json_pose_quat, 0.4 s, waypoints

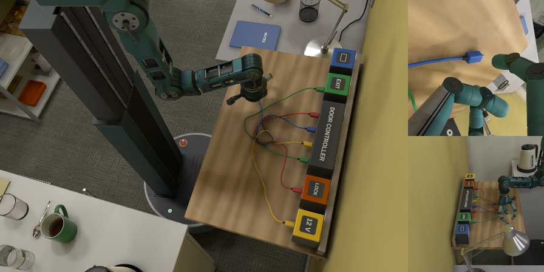R 349 139 45, -5 62 -79, -6 78 62, 47, tips 0 30 106, 28 16 153, -29 17 152. Base. Camera 467 -626 1207, -21 41 -89, 98 15 -16
{"arm": {"position": [0.349, 0.139, 0.045], "rotation": [0.012, 0.038, -0.944, -0.327], "gripper": 0.047, "thumb": [0.000, 0.030, 0.106], "index": [0.028, 0.016, 0.153], "middle": [-0.029, 0.017, 0.152]}, "base": [0.000, 0.000, 0.000]}

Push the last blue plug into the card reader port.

{"arm": {"position": [0.348, 0.146, 0.009], "rotation": [0.012, 0.037, -0.944, -0.327], "index": [0.029, 0.016, 0.153], "middle": [-0.028, 0.017, 0.152]}}
